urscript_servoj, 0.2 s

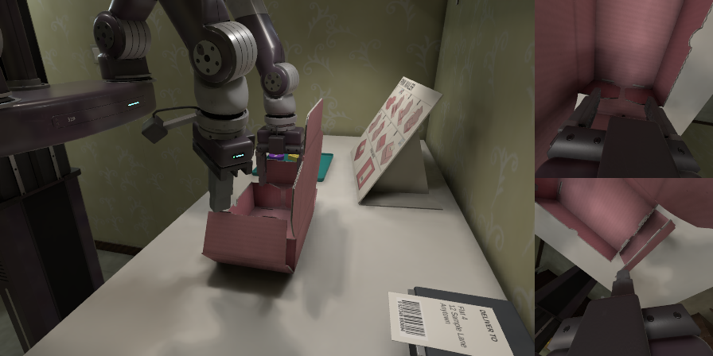R joints -3 35 27 87 14 41 -58, 440 -130 142, -17 15 -97, 74 -63 -23, 0. L joints -9 40 35 78 -1 27 -80, 474 125 79, 0 1 -100, -100 -1 0, 80. Torso joints 816. Base. Camera 647 -552 365, -27 89 -37, 96 28 -3
servoj([-0.0599, 0.6138, 0.4645, 1.5189, 0.2504, 0.7238, -1.0091]) # right
rq_move(255) # right
servoj([-0.1560, 0.6955, 0.6179, 1.3607, -0.0121, 0.4638, -1.3944]) # left
rq_move(39) # left
set_torso([0.816])
set_base([0.000, 0.000, 0.0000])

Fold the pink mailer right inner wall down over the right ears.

servoj([0.0412, 0.6026, 0.4865, 1.5492, 0.3166, 0.6643, -0.8666]) # right
servoj([-0.1551, 0.7099, 0.6251, 1.3564, -0.0083, 0.4495, -1.3970]) # left
rq_move(38) # left
set_base([0.000, 0.000, -0.0001])
